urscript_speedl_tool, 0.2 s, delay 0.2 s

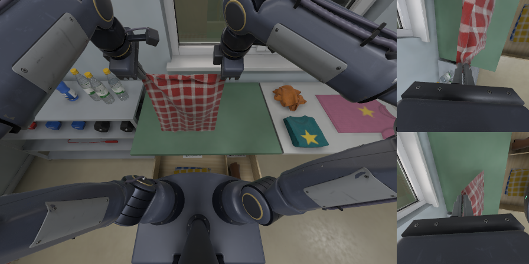R 84 281 377, 0 91 42, 0 42 -91, 2. L -185 281 377, 0 91 42, 0 42 -91, 2. Base. Head 0 60. Camera 1481, 0 87 50, 100 0 0

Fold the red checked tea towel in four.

speedl(in_tool([0.000, 0.020, -0.005, 0.00, 0.00, 0.00]), a=5) # right
rq_move(251) # right
speedl(in_tool([-0.001, 0.019, -0.006, 0.00, 0.00, 0.00]), a=5) # left
rq_move(250) # left
set_base([0.000, 0.000, 0.00])
set_head([0.00, 0.00])
